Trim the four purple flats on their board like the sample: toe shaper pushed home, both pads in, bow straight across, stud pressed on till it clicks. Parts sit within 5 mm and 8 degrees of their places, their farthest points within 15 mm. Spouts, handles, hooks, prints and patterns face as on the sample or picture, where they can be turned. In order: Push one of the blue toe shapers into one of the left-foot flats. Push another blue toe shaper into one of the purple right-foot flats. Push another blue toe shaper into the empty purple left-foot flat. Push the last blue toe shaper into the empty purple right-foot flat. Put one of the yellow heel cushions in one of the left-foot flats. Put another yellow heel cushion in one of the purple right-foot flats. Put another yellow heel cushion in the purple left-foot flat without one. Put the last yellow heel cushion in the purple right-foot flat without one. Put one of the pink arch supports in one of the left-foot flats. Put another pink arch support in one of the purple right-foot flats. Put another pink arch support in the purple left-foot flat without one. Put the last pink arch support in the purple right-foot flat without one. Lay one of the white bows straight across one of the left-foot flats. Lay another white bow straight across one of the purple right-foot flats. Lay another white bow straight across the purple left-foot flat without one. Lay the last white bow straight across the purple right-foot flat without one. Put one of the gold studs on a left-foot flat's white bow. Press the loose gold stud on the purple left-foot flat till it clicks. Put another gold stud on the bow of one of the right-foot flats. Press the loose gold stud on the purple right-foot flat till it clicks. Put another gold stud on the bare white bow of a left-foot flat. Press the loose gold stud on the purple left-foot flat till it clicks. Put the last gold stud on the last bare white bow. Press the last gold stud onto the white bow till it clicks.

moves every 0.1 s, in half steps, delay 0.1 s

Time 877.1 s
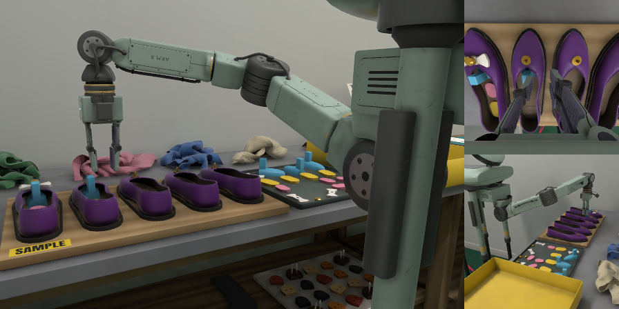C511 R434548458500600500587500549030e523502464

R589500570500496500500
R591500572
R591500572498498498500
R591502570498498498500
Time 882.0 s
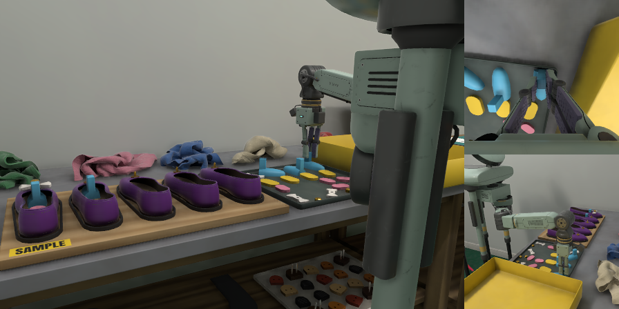C511 R563561554500600500579500561015e596516471

R498436498500498500500
R491422493500494500500
R478428478500482500500
R464450463500472500500
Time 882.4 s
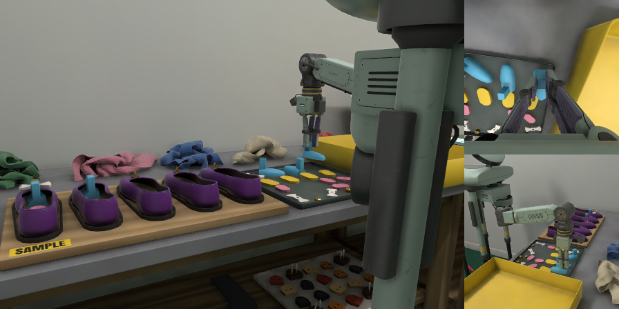C511 R562548553500600500578500563015e593509471

R458476456500464500500
R453490452498462500500
R451494450498460500500
R451494450498460500500
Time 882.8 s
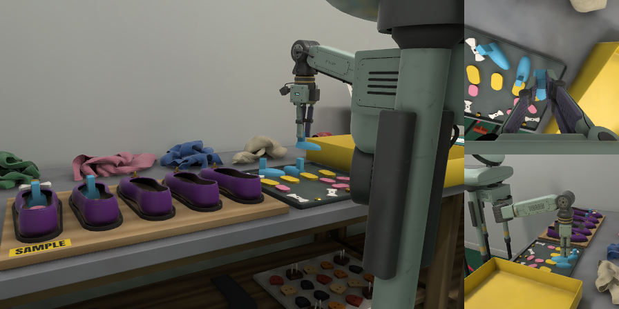C511 R553543543500600500559500581015e597507468

R451494450498460500500
R451496450498460500500
R449496449498460500500e506508499
R451496450500460500500
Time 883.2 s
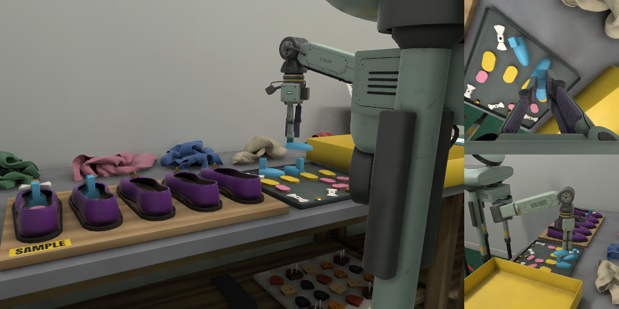C511 R543542533500600500534500594015e599507467

R451496450500460500500e500496498
R451496452498460500500e497478492
R451494450498460500500e493478495
R451492450498460502500e492488499
